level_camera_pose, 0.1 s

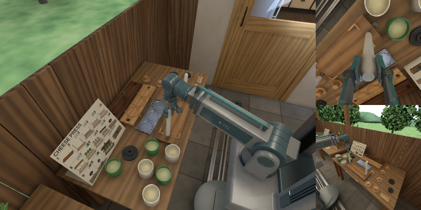R 54 750 634, 0 100 0, -87 0 -49, 26. Base. Camera 1030, -1 73 68, 100 1 0
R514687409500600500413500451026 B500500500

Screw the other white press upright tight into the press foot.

R514690409500600500413500451000
